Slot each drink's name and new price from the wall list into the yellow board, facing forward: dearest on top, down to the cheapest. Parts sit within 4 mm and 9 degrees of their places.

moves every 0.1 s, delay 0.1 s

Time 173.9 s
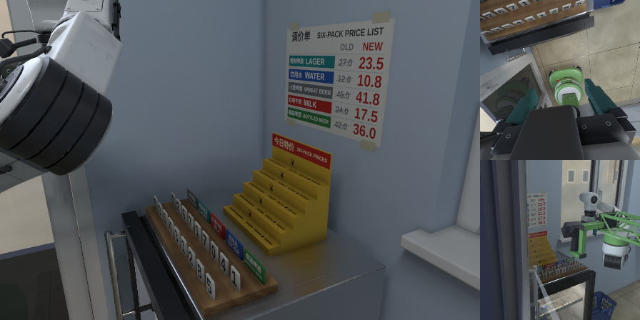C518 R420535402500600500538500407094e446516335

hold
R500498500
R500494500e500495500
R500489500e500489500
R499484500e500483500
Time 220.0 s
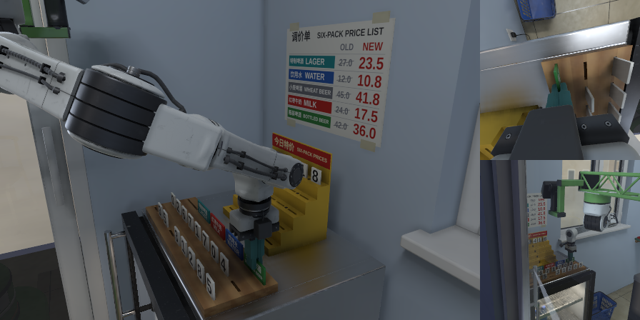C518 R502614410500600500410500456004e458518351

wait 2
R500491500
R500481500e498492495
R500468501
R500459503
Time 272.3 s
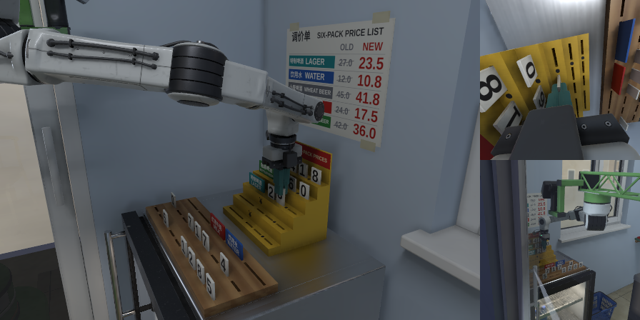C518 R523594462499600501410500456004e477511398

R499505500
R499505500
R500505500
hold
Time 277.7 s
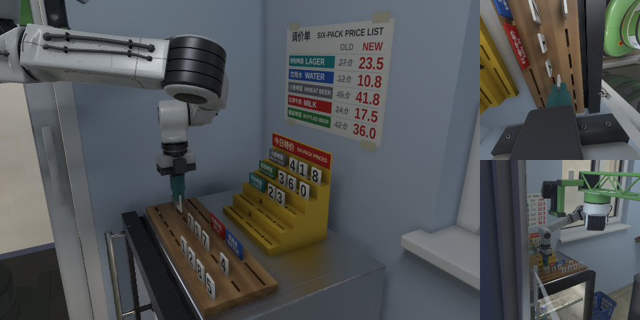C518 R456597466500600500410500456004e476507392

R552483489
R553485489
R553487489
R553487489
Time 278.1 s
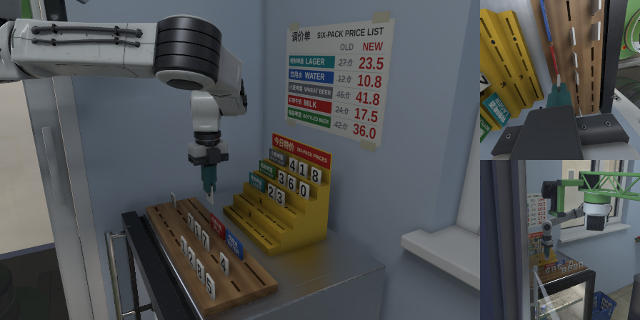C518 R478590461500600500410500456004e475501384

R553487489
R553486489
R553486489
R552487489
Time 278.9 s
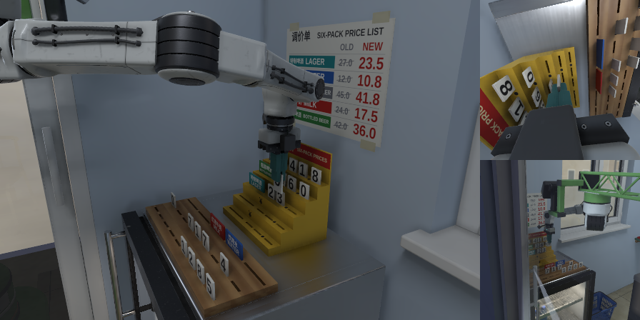C518 R522579451499600500410499456004e476501387

R513528497
R505525499
R501517500
R500510500
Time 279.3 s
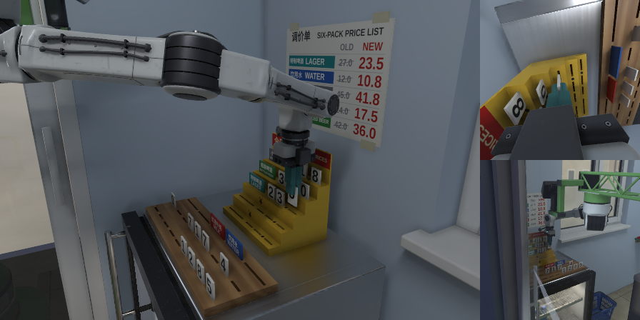C518 R529588450500600500410500456004e476508391

R499505500
hold
hold
hold
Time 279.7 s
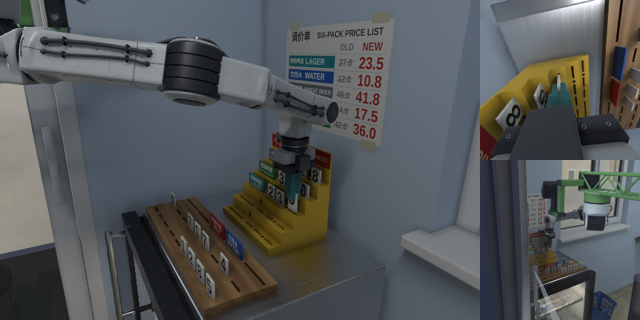C518 R529592450500600500410500456004e476509392

hold
R500500500
R500502500501500501500
R500504500
R500504499501500500500
R500505500
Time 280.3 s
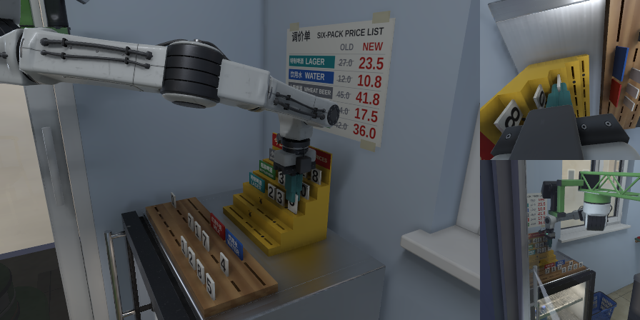C518 R529593450499600501410500456004e476510392

R499506500
R499506500
R500505500
R500505500
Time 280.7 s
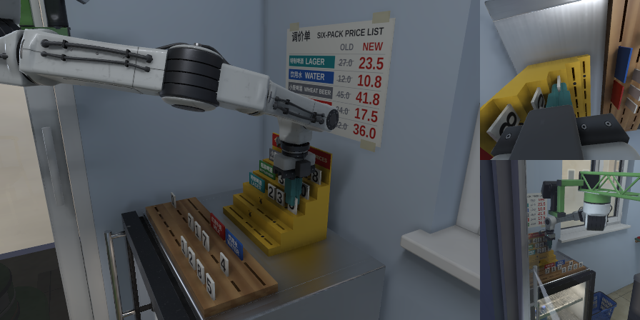C518 R529595450499600501410500456004e476512392

hold
hold
hold
R500500500500500500514
R500500500500500500506
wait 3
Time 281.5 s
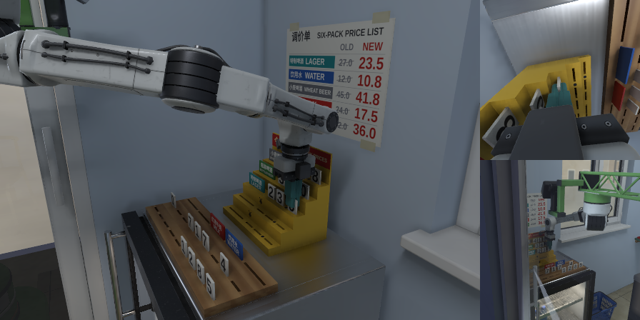C518 R529597450499600501410500456004e476512392

hold
hold
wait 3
R500488500
R498477500
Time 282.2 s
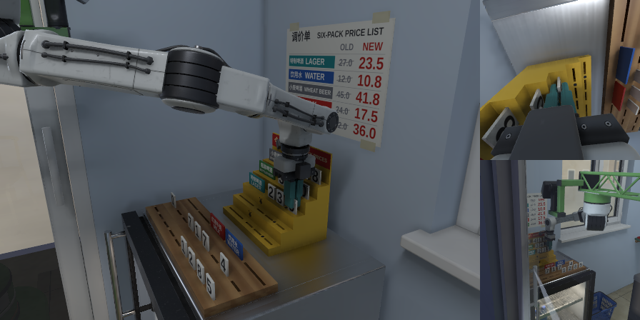C518 R529596450499600501410500456010e476513392

R491473500
R482479501
R469492504
R457506505500500500511
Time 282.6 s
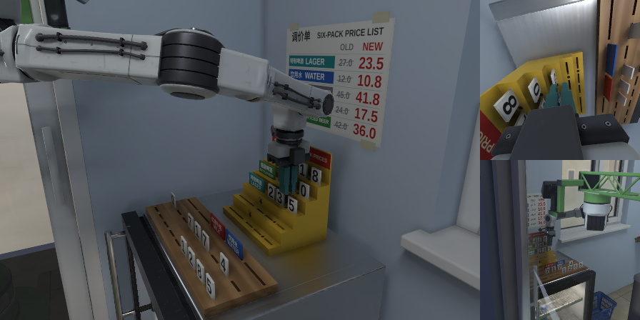C518 R524587450500600501410500456010e476506388

R451516505
R450519505499500500500
R450520506
R450520505
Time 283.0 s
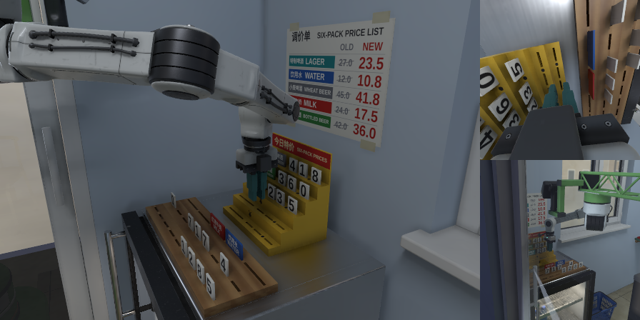C518 R504594453500600500410501456019e474505382

R452520504e498512497
R456520505
R466517504
R477513502
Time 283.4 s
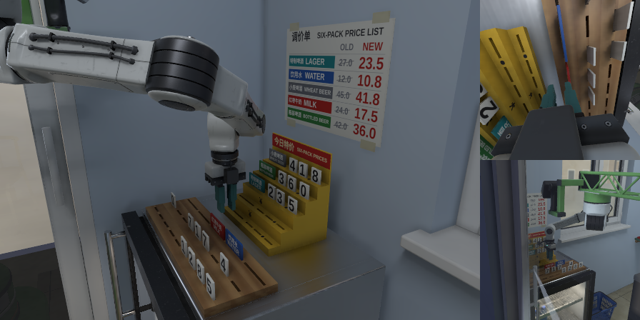C518 R484602455500600501410500456021e474509380

R488509501
R495507501
R498504500
hold
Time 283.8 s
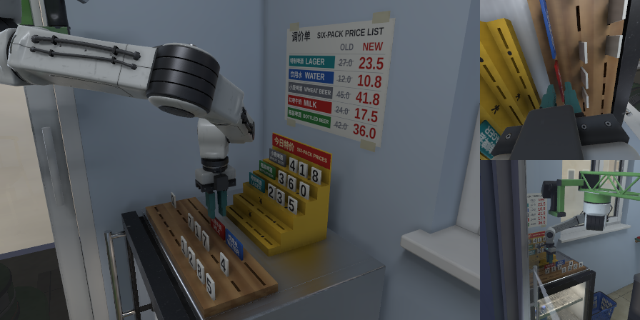C518 R480606456500600500410500456021e474512381

R500500500
hold
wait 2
R500512499
R500522499499500500479
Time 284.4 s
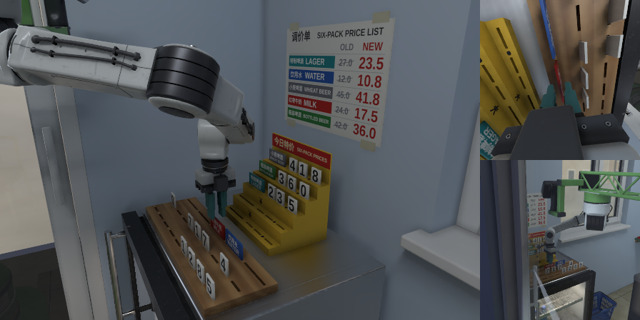C518 R480607456500600500410500456021e474512381

R500519500
R500509500
R500503500
hold
